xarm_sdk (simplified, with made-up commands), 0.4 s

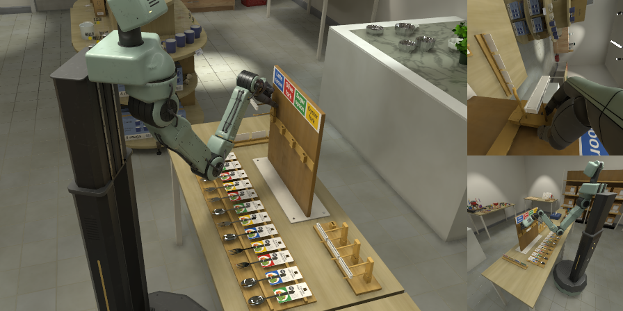R 381 589 326, 65 31 -69, -42 91 1, 7, tips 15 39 147, 21 75 150, 8 54 76, -13 51 67. Base. Camera 495 -1131 1201, -13 82 -55, 98 17 2
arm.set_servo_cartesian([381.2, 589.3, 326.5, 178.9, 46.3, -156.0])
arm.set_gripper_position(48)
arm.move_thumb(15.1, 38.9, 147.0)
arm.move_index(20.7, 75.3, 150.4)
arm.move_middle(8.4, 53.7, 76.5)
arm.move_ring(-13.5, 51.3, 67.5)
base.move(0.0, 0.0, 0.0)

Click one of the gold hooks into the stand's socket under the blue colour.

arm.set_servo_cartesian([382.7, 589.3, 321.3, 179.8, 45.8, -155.5])
arm.set_gripper_position(0)
arm.move_thumb(24.7, 78.0, 128.6)
arm.move_index(30.2, 29.6, 126.3)
arm.move_middle(8.4, 53.2, 76.8)
arm.move_ring(-13.4, 50.8, 67.7)
